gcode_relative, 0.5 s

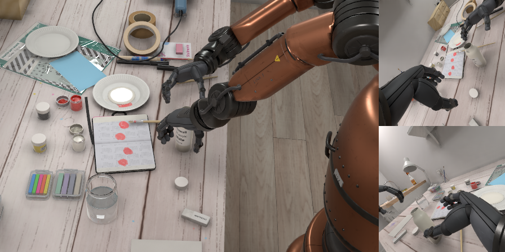R 554 -137 105, -8 98 -19, 100 8 0, 70, tips 12 -2 104, 18 81 105, 3 81 105, -11 81 102. L 548 73 157, 0 -1 -100, -87 50 0, 55, tips 13 -6 104, 18 -73 105, 4 -73 105, -11 -73 102. Camera 538 1021 1111, 0 -72 -69, -100 -6 6

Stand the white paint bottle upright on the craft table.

T1 G91 G1 X0.7 Y-8.3 Z7.9 A0.0 B0.0 C0.0 S69.4
T2 G91 G1 X0.0 Y0.0 Z0.0 A0.0 B0.0 C0.0 S55.0
